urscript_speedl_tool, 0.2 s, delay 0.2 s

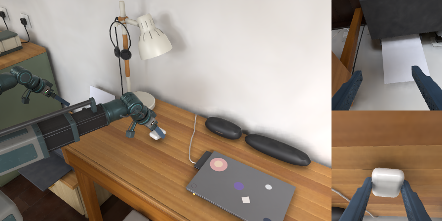R -39 742 864, 35 86 37, -73 0 69, 45. L -502 733 1089, 36 82 45, -78 0 63, 80. Camera 773, 0 59 81, 100 1 0

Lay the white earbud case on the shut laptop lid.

speedl(in_tool([-0.035, -0.111, -0.064, 0.04, -0.55, 0.03]), a=5) # right
rq_move(143) # right
speedl(in_tool([0.000, 0.000, 0.000, 0.00, 0.00, 0.00]), a=5) # left
rq_move(0) # left
